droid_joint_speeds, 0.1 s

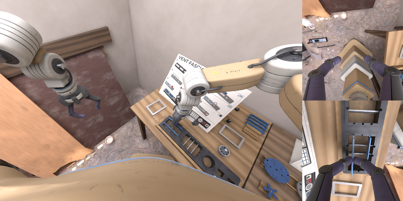R joints 91 9 -112 102 -68 -4 46, 330 -115 71, 0 0 -100, -72 70 0, 0, tips 0 -7 145, 0 7 146. L joints 112 50 -102 134 -84 12 -55, 293 299 209, 0 0 -100, 67 -74 0, 50, tips 0 34 146, 0 -33 147. Torso joints 568. Base. Camera 91 7 607, 58 4 -81, 8 -100 0

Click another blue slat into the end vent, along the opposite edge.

[0.00, 0.04, 0.00, 0.02, 0.00, -0.01, -0.02, 1.00, 0.000, 0.000, 0.000, 0.000, 0.000, 0.000, 0.00, 0.00, 0.00, 0.00, 0.00, 0.00, 0.00, 0.60, 0.000, 0.000, 0.000, 0.000, 0.000, 0.000, 0.000, 0.000, 0.000, 0.00]
